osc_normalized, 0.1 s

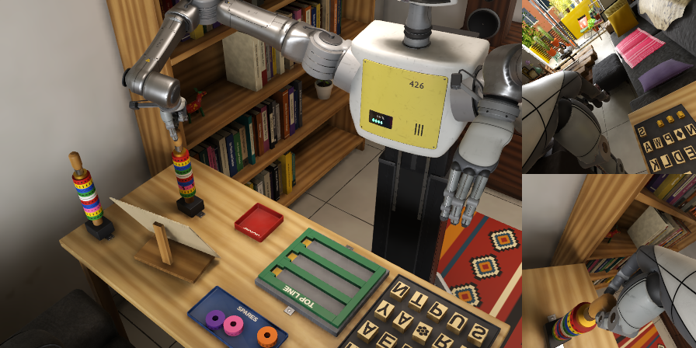R 366 -597 1112, 0 1 -100, -83 -56 -1, 13, tips 15 30 134, 17 69 135, 7 49 68, -11 46 60. L 500 247 1339, 0 0 -100, -100 0 0, 104, tips 9 10 133, 25 -112 135, 6 -113 135, -11 -113 131. Base. Camera 1267 374 1990, -62 -46 -63, -55 83 -7

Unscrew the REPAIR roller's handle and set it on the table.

[0.000, 0.000, 0.000, -0.002, 0.003, 0.316, 1.00, 0.000, 0.000, 0.000, 0.000, 0.000, 0.000, 0.000, 0.000, 0.000, 0.000, 0.000, 0.000, 0.000, 0.000, 0.000, 0.000, 0.000, 0.000, -1.00, 0.000, 0.000, 0.000, 0.000, 0.000, 0.000, 0.000, 0.000, 0.000, 0.000, 0.000, 0.000, 0.000, 0.000, 0.000]
